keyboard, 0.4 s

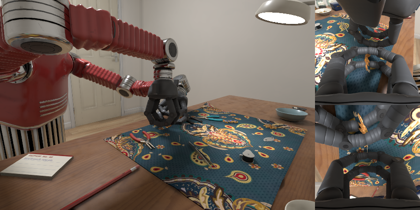R 21 204 517, 2 98 -20, 85 -12 -51, 0, tips 18 -5 132, 18 6 133, -18 5 132, -18 -5 131. L 49 201 570, -25 41 -88, -96 1 28, 0, tips 18 4 131, 18 -5 132, -18 -11 131, -18 12 131. Camera 222, 1 25 97, 100 -2 0

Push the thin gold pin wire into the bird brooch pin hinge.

R> f2 s1 k5 q2 l11
